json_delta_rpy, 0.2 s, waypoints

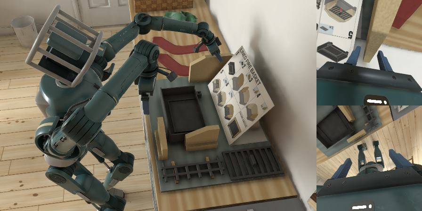R 346 -67 443, 0 0 -100, 0 -100 0, 110. L 631 538 181, 50 14 -85, -26 97 1, 50. Base. Camera 482 -799 1225, -9 67 -74, 99 13 -1

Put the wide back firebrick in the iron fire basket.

{"right": {"position": {"x": 0.1, "y": 0.3, "z": 0.1}}, "left": {"position": {"x": 0.0, "y": 0.0, "z": -20.0}, "rotation": {"roll": 0.0, "pitch": -0.1, "yaw": 0.0}}}
